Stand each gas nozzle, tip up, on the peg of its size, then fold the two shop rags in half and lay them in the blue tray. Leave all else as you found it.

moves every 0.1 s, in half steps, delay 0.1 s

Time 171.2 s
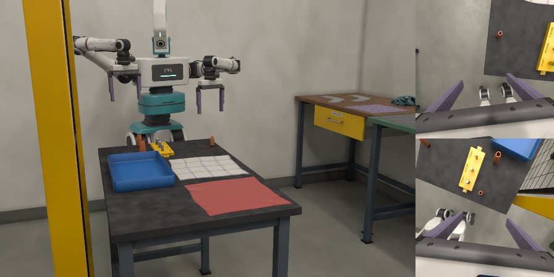C514 R396571739500600500415500448128e330503776 L503593767500600500415500448128e537536833

hold
B500500503
B500500513
B500500525
R502500500 B500500538
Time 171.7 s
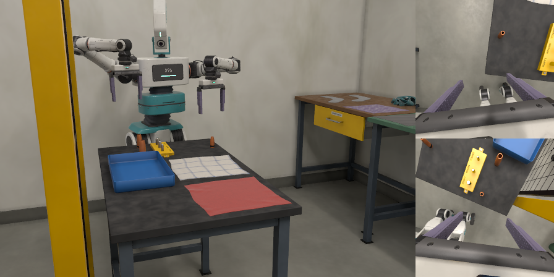C514 R399571739500600500416500446128e332503774 L506593769500600500416500445128e538536835

L502500502 B500500548
R502500500 B500500558
R502500500 L502500500 B500500566
L502500500 B500500571
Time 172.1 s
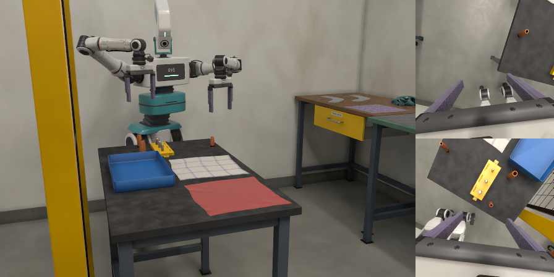C514 R416571737500600500424500435128e345503762 L517593781500600500424500435128e541536852

R502500501 B500500575
B500500576
B500500576
B500500573
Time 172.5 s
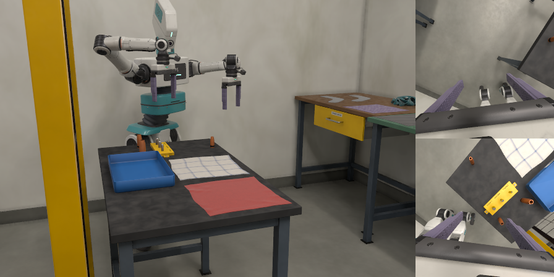C514 R449571740500600500443500418128e370503748 L535593808500600500443500418128e541536879

B500500568
B500500560
B500500552
R498500499 B500500542
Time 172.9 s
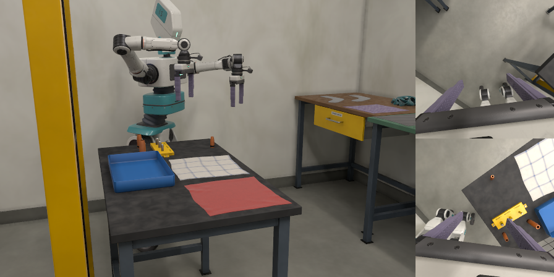C514 R473571747500600500460500408128e396503740 L544593831500600500460500408128e535536903

B500500530
R499500499 L499500499 B500500518
R499500499 B500500509
R499500499 L500500497 B500500514
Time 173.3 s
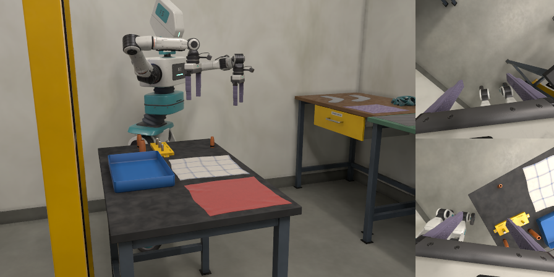C514 R482571752500600500468500405128e408503738 L546593841500600500468500405128e531536914

B500500530
R501500501 L501500501 B500500547
L501500504 B500500555
B500500555
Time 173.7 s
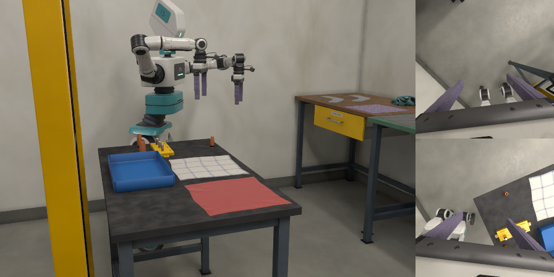C514 R493571758500600500477500403128e418503737 L548593854500600500478500403128e526536922

R500500500 B500500547
B500500532
L499500498 B501500514
R499500498 B509500512
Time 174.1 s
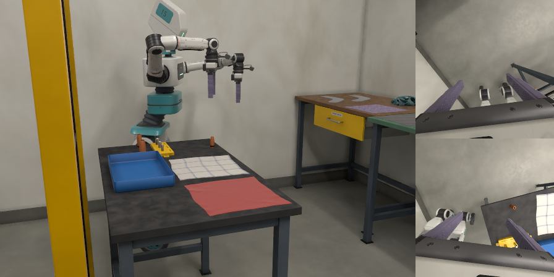C514 R506571768500600500490500401128e436503738 L548593870500600500490500401128e517536937

R498500497 L499500496 B524500525
R504502499 L506504501 B539501543
B550503555
R505500504 B555504562
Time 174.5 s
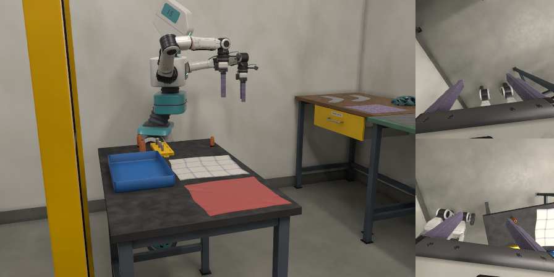C514 R526571775500600500499500400128e454503738 L559593880500600500499500400128e520536943

B555503563
B550502558
B541502547
R497500499 B527501531
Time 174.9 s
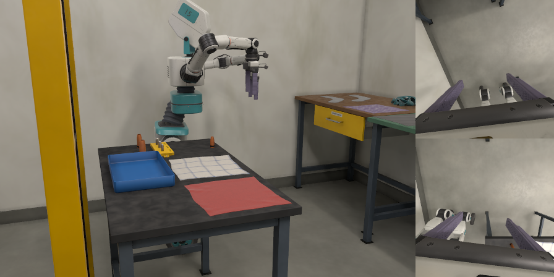C514 R564571795500600500517500401128e501503746 L577593905500600500517500401128e528536959

B512501513
R495498495 L496496495 B505500498
R495498495 B508500488
B516499479
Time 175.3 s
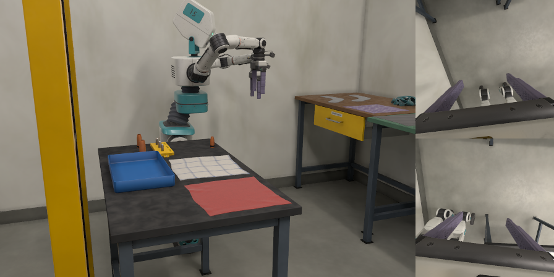C514 R571571800500600500520500402128e515503750 L581593910500600500521500402128e530536964

B525499471
R502502499 B533499463
B539499456
B545498449
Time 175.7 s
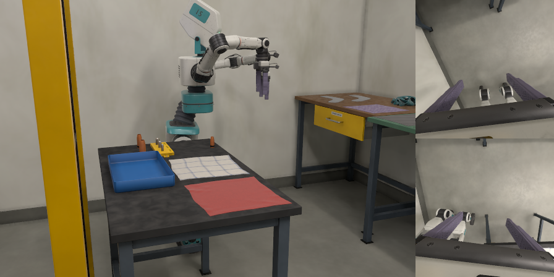C514 R575571791500600500510500401128e514503748 L597593899500600500511500401128e548536960

R499500498 L501500497 B551497442
B556497436
B560496431
B563496426
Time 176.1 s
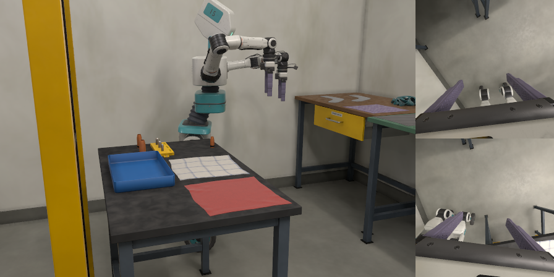C514 R582571774500600500492500400128e514503743 L623593877500600500492500400128e584536946

B566495423
B568495421
B570495419
B570495418
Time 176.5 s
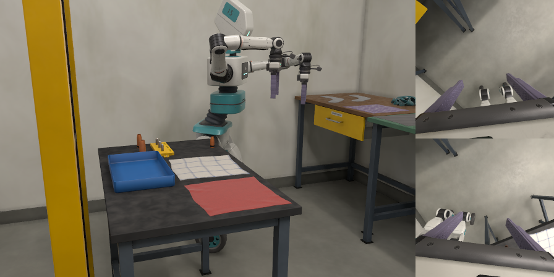C514 R586571754500600500472500404128e513503737 L647593846500600500472500404128e628536918

R499500499 B570494418
B569494420
B567495422
B564496425
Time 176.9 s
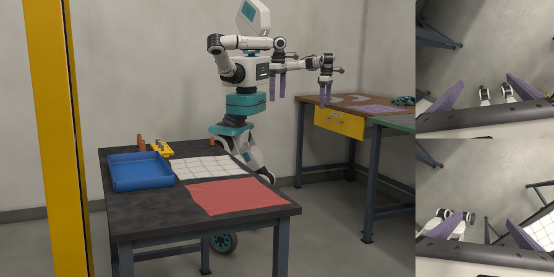C514 R585571727500600500447500415128e510504730 L669593798500600500447500415128e666536878

B561496429
B557496434
B552497440
R500500500 B546498446
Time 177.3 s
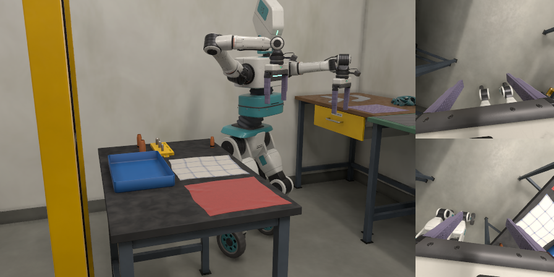C514 R579571706500600500430500429128e506504726 L676593759500600500430500428128e691536836

B540498453
B534499460
B528499468
L502500502 B520500476
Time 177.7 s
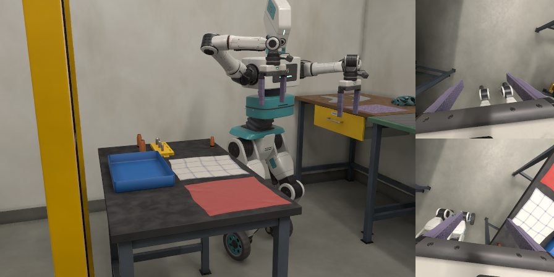C514 R573571694500600500421500439128e504503723 L676593733500600500421500439128e702536805

R502500502 B513500485
R502498502
B504500497
L500498502 B509500494
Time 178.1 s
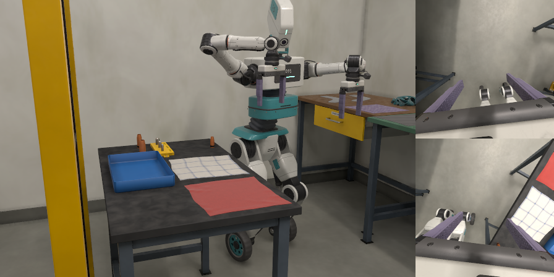C514 R571571691500600500419500442128e503503722 L676593726500600500419500442128e705536794

B518500488
B526500483
B533499478
B539499474
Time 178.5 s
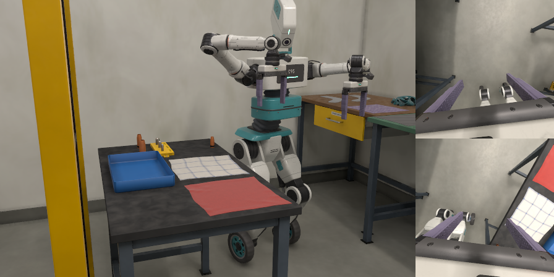C514 R571571685500600500416500445128e504503720 L677593716500600500417500445128e708536785

B545499469
R500502498 L500502498 B551499465
B556498462
B561497459
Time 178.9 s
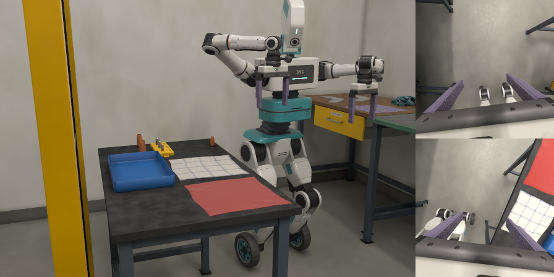C514 R570571670500600500411500454128e506503712 L678593690500600500412500453128e716536758

B564497457
B567497455
R498500500 B569497453
R498500500 B571497452
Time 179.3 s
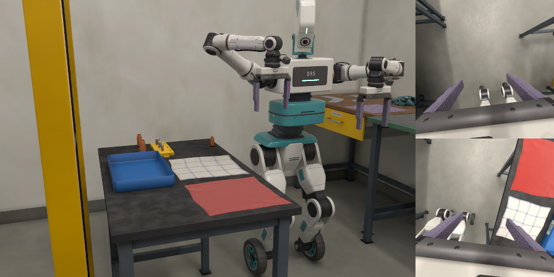C514 R565571650500600500406500466128e507503700 L675593655500600500406500466128e721536719

L498500498 B571497451
B571497452
B570497453
B568497454
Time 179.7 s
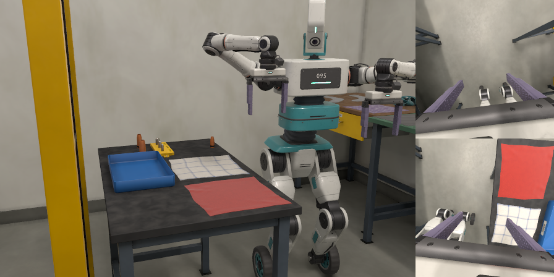C514 R557571628500600500402500480128e507503687 L667593617500600500402500480128e721536673

B565497455
B562497458
B558498461
B553499464
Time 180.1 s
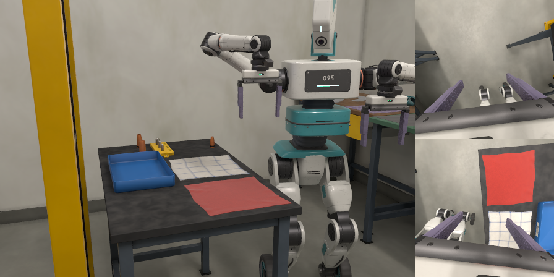C514 R547571610500600500400500493128e505503674 L654593585500600500400500493128e716536632

B548499467
B542499471
B535499476
R501500502 L501500502 B528499481
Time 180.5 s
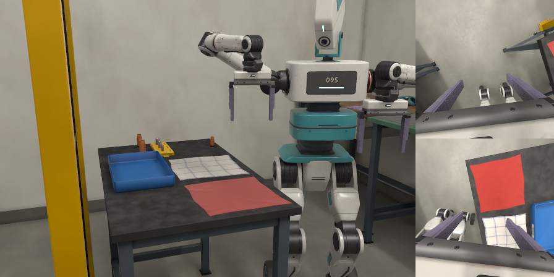C514 R538571598500600500400500503128e503503665 L643593562500600500400500503128e708536602

B521499486
R502500499 L503498501 B514500491
B506500496
R501498502 B502500496
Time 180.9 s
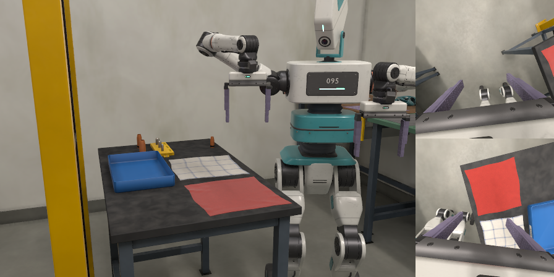C514 R534571593500600500400500507128e501503661 L638593554500600500400500506128e704536589

B503500490
L498500501 B508500481
B512500472
L499502498 B515500464
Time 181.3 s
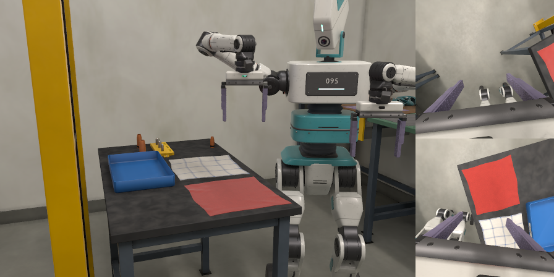C514 R531571595500600500401500511128e501503663 L632593552500600500401500510128e701536585

R498500501 B518500457
L498500501 B521499450
B523498443
L497500500 B525498437
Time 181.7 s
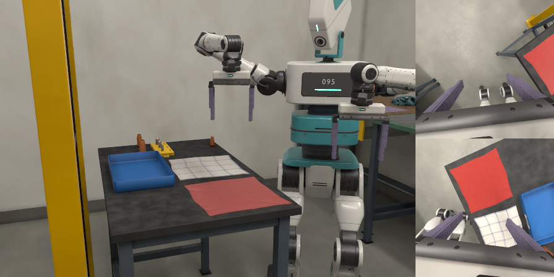C514 R519571601500600500403500524128e499503672 L614593544500600500403500524128e687536569

B527499432
B529499428
R500500500 B531498424
B532497421
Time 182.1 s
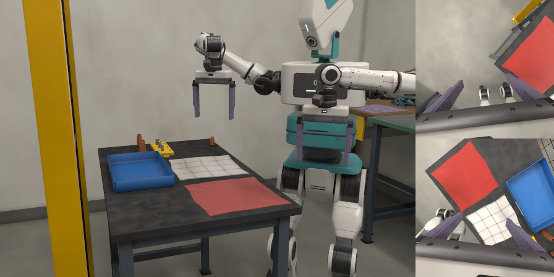C514 R503571614500600500410500544128e498503687 L583593538500600500410500544128e661536547

L497500501 B533497419
R501500503 B533497418
B533498418
B533498419
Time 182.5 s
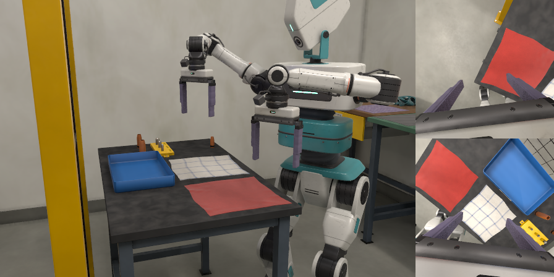C514 R488571632500600500424500565128e501504704 L546593539500600500424500565128e625536529

B532498421
B531497423
B529498427
B528498431
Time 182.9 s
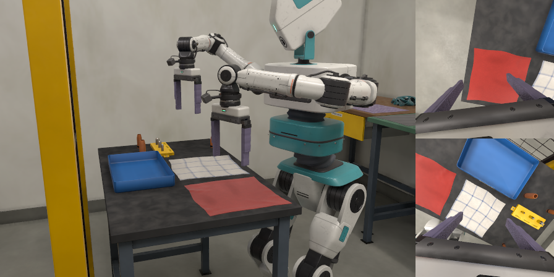C514 R478571653500600500441500581128e508504720 L513593549500600500441500581128e586536520

B526499436
B523499442
R500500500 B520499449
R500500500 L502500500 B518499456
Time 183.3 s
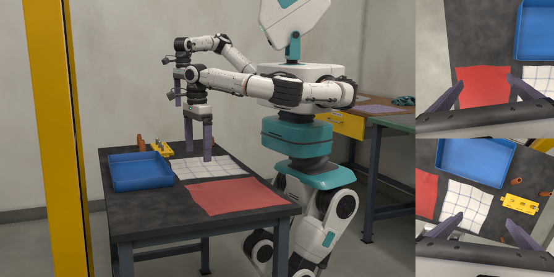C514 R474571671500600500458500591128e516504732 L488593562500600500458500591128e553536520

B515499463
R500500498 B512500471
L502498498 B508500479
B505500488
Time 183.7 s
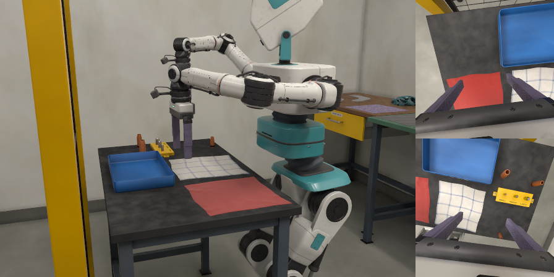C514 R473571681500600500467500595128e522503738 L476593571500600500467500594128e535536523

R500500498 L502500498
hold
hold
hold
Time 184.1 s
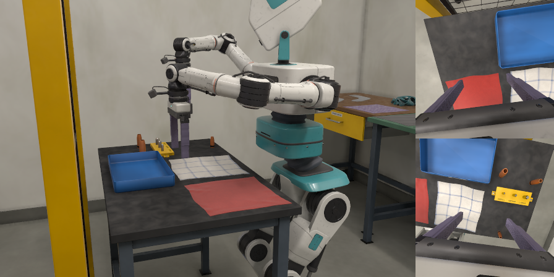C514 R473571682500600500469500595128e523503738 L475593572500600500468500595128e531536524

hold
E498504
E491522
E480548
E472566
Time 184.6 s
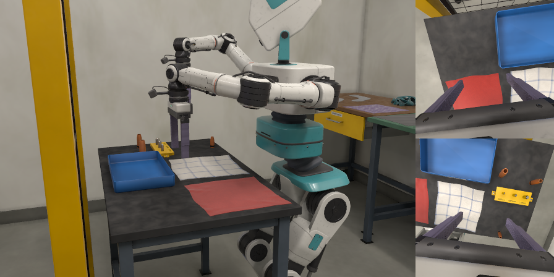C514 R473571682500600500469500595128e523503738 L475593572500600500468500595128e532536523

E473563
E482542
hold
hold
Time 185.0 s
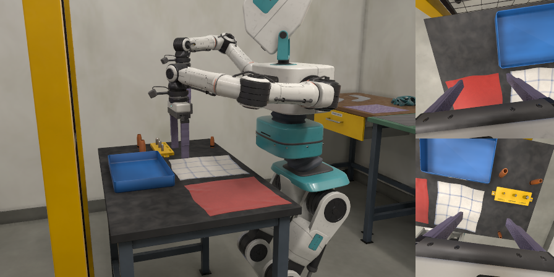C514 R472571682500600500469500595128e523503738 L475593572500600500468500595128e531536523

hold
hold
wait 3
R501500502
R500500508502502501500
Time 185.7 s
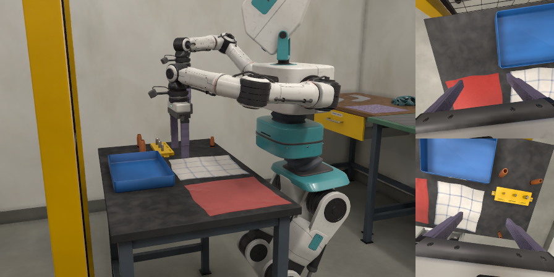C514 R473571682500600500469500595128e523503738 L475593572500600500468500595128e531536523

R501500518502504501500e511496503
R502500527505506503500e518494505
R502500533506508505500e521494506
R502500541507510504500e524494510
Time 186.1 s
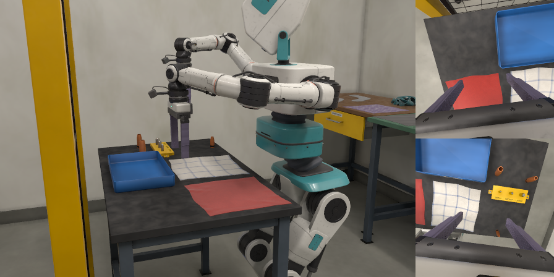C514 R473571687498600503472497596128e525503739 L475593572500600500468500595128e531536523

R504500549507512504500e528494510
R508500554509514503500e535496512
R512502559509516503500e539496513
R515504562509516503500e543498516
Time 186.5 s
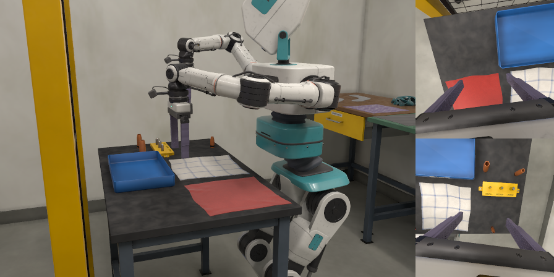C514 R474571698496600509482491598128e531502742 L475593572500600500468500595128e531536523

R520504565507518504500e547502517
R522508566507520504500e549506519
R528512565507520502500e549510519
R532516564505520503500
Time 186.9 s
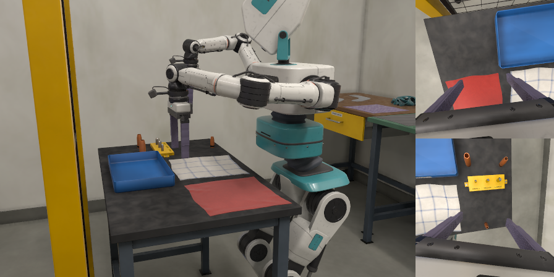C514 R478573712494599514496486599128e542503746 L475593572500600500468500595128e531536523

R535520561502518501500
R537524554502518501500e549524519
R537528547502518499500e546532520
R539534540498518499500e543536518
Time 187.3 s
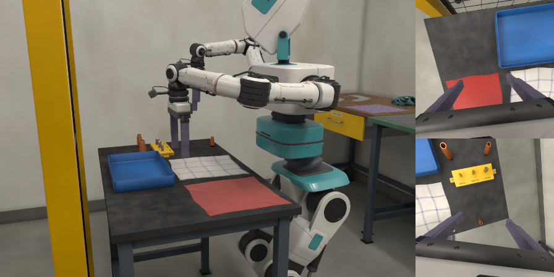C514 R486578724495599516510484598128e553507750 L475593572500600500468500595128e531536523

R539538532496516499500e540538515
R536540523496514499500e536542516
R534540515495512497500e529544514
R531542507493510498500e529544512
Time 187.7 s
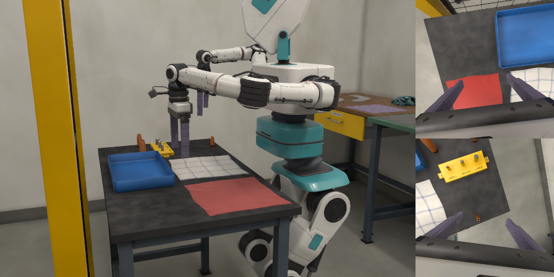C514 R494586730497599513521488597128e563516754 L475593572500600500468500595128e531536523

R530540502493508498500e526546511
R525538494493506498500e517544509
R522536489493504498500e515542508
R519534488491504498500e516540506
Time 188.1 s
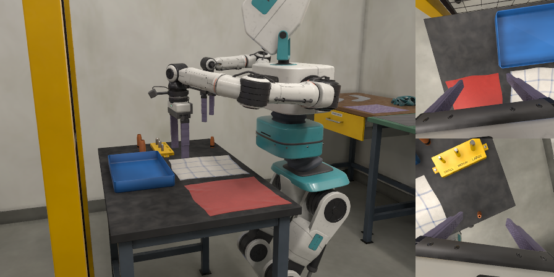C514 R500595730499600507526493596128e569526756 L475593572500600500468500595128e531536523

R515530487493504498500e510534505
R512524486493502498500e507530504
R509520487e507524504
R507516489496500499500e504516501
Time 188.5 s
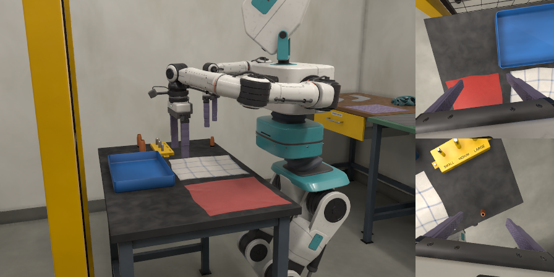C514 R503601727500600502528498596128e571533757 L475593572500600500468500595128e531536523

R504510493e502512501
R503506495e502508501
Re498504501
hold
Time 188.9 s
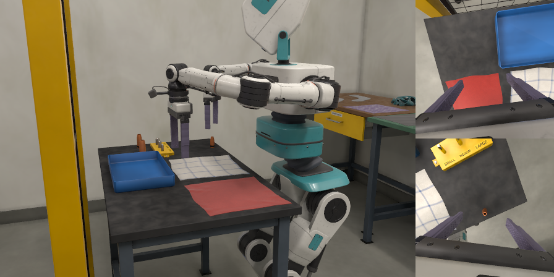C514 R504603726500600500528500596128e572536758 L475593572500600500468500595128e531536523

hold
R500520500498500501460
R500540500498500501460
R501546502500500500460
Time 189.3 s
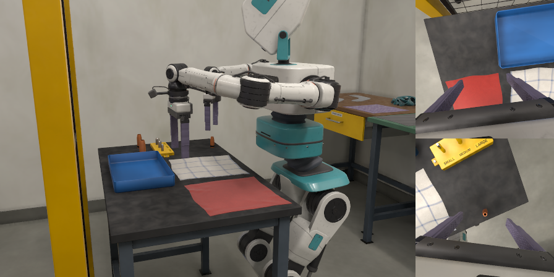C514 R504606726500600500528500596128e572536758 L475593572500600500468500595128e531536523

R500540500500500500500
R500524500500500500460
R500508500500500500460
R500500500500500500471
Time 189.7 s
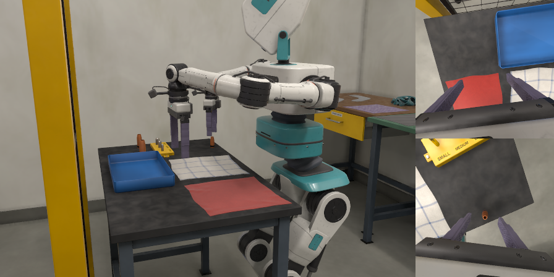C514 R504613726500600500528500596069e571536758 L475593572500600500468500595128e531536523

hold
hold
R503520503
R504542507
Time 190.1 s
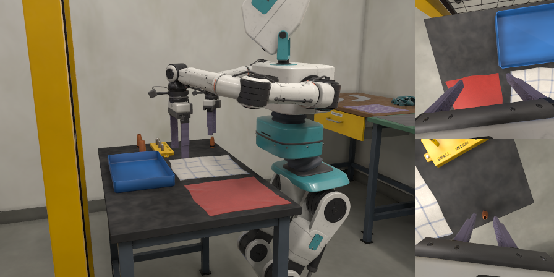C514 R504613726500600500528500596050e571536758 L475593572500600500468500595128e531536523

R504552505e496504501
R502552501501500502500e494508502
R500544500
R499532498
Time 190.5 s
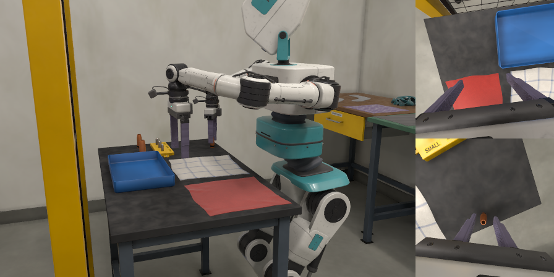C514 R505624727500600500528500596050e571536758 L475593572500600500468500595128e531536523

R500518500
hold
hold
hold
R500500500500500500460
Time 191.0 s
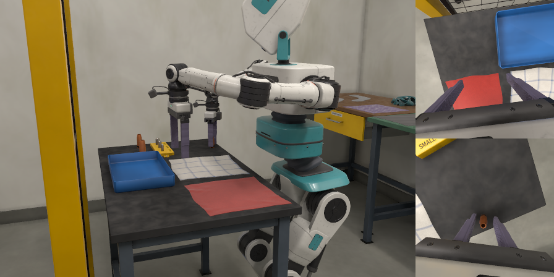C514 R505628727500600500528500596050e569536758 L475593572500600500468500595128e531536523

R500500500500500500460
R500500500500500500460
hold
R500500500500500500460
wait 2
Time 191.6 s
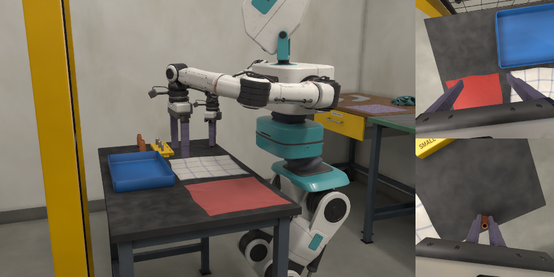C514 R505628727500600500528500596020e569536758 L475593572500600500468500595128e531536523

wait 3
R490472495
R473446487
R444446473
R417462460
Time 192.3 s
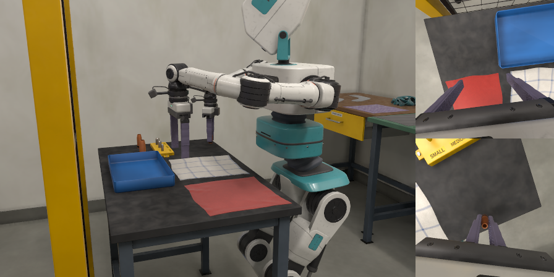C514 R501620725499600500528500596020e568536758 L475593572500600500468500595128e531536523

R401476455
R399482455500500500500
R400484453
R400486453
